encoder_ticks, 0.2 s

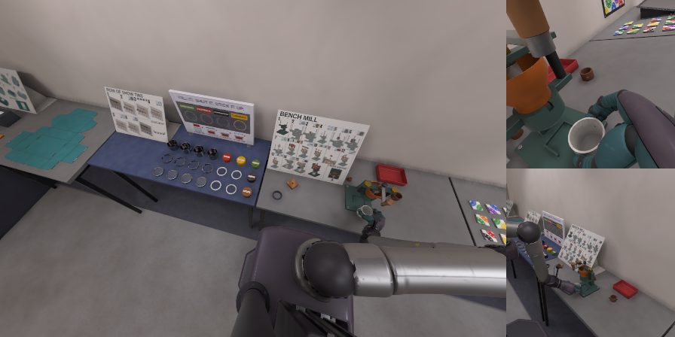R joints 76 81 16 108 147 57 -136, 413 -322 862, 75 21 -62, 27 -96 -1, 47, tips 15 15 124, 23 76 125, 6 78 125, -10 43 56, -22 41 51. Torso joints 846. Base. Camera 7 169 1717, 50 14 -85, 26 -97 0
2915,2975,2229,3274,3719,2695,500,47,15,15,124,23,76,125,6,78,125,-10,43,56,-22,41,51,846,0,0,2048

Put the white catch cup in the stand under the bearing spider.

2907,2982,2229,3281,3731,2708,489,33,16,33,122,23,68,124,6,68,123,-10,43,55,-21,41,51,846,0,0,2048
